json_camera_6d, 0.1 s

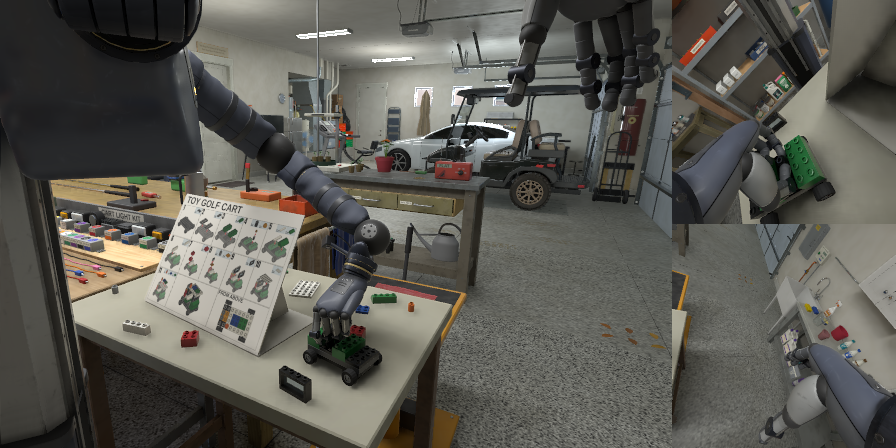R 217 -125 381, -1 97 25, 92 -9 39, 96, tips 15 -12 123, 21 106 124, 4 106 125, -13 107 122, -28 104 102. L -10 231 767, -2 97 23, 65 -16 75, 4, tips 18 -33 106, 18 -59 108, 6 -45 63, -10 -42 56, -22 -42 51. Base. Camera 458, 1 -97 -25
{"right": {"position": [0.217, -0.125, 0.381], "rotation": [-0.401, -0.234, 0.886, 0.916, -0.091, 0.390], "gripper": 0.096, "thumb": [0.015, -0.012, 0.123], "index": [0.021, 0.106, 0.124], "middle": [0.004, 0.106, 0.125], "ring": [-0.013, 0.107, 0.122], "little": [-0.028, 0.104, 0.102]}, "left": {"position": [-0.010, 0.231, 0.767], "rotation": [-0.764, -0.160, 0.626, 0.646, -0.162, 0.746], "gripper": 0.004, "thumb": [0.018, -0.033, 0.106], "index": [0.018, -0.059, 0.108], "middle": [0.006, -0.045, 0.063], "ring": [-0.010, -0.042, 0.056], "little": [-0.022, -0.042, 0.051]}, "base": [0.000, 0.000, 0.000]}

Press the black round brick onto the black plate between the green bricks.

{"right": {"position": [0.218, -0.124, 0.381], "rotation": [-0.400, -0.234, 0.886, 0.916, -0.091, 0.390], "gripper": 0.096, "thumb": [0.015, -0.012, 0.123], "index": [0.021, 0.106, 0.124], "middle": [0.004, 0.106, 0.125], "ring": [-0.013, 0.107, 0.122], "little": [-0.028, 0.104, 0.102]}, "left": {"position": [-0.011, 0.235, 0.768], "rotation": [-0.763, -0.163, 0.625, 0.646, -0.164, 0.746], "gripper": 0.000, "thumb": [0.018, -0.041, 0.103], "index": [0.019, -0.049, 0.103], "middle": [0.006, -0.044, 0.063], "ring": [-0.010, -0.042, 0.057], "little": [-0.022, -0.042, 0.051]}, "base": [0.000, 0.000, 0.000]}
